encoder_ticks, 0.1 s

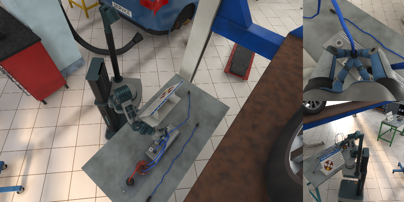R joints 103 -47 19 129 -36 7 86, 396 -362 96, 65 7 -75, -46 -76 -47, 12, tips 0 -22 156, 23 0 156, 0 9 149, -9 0 149. Torso joints 586. Base. Camera 264 -809 1363, 0 52 -86, 100 6 4
3218,1509,2264,3517,1644,2132,3031,12,0,-22,156,23,0,156,0,9,149,-9,0,149,586,0,0,2048

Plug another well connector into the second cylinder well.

3215,1512,2289,3518,1646,2116,3019,0,0,3,141,-16,-1,129,0,-12,134,12,0,134,586,0,0,2048
